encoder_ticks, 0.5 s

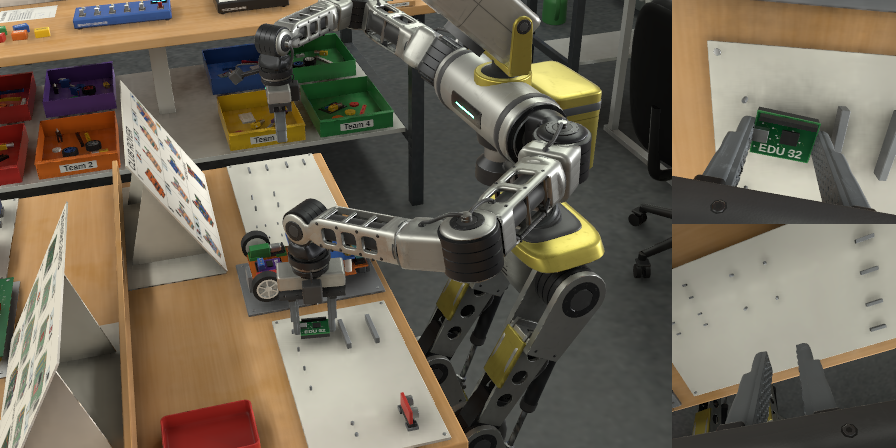R joints 125 74 -118 114 -79 92 49, 378 -342 151, 0 0 -100, -19 -98 0, 23. L joints 87 38 -97 94 -93 81 -48, 471 165 28, 0 0 -100, -97 24 0, 49. Torso joints 399. Base. Camera 769 1293 948, -25 -81 -53, -95 32 -5
3470,2885,708,3341,1146,3092,2600,23,3039,2484,943,3118,990,2970,1506,49,399,0,0,2048

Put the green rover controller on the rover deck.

3470,2886,708,3341,1146,3092,2600,23,3127,2421,984,3156,1071,3054,1917,39,399,0,0,2048
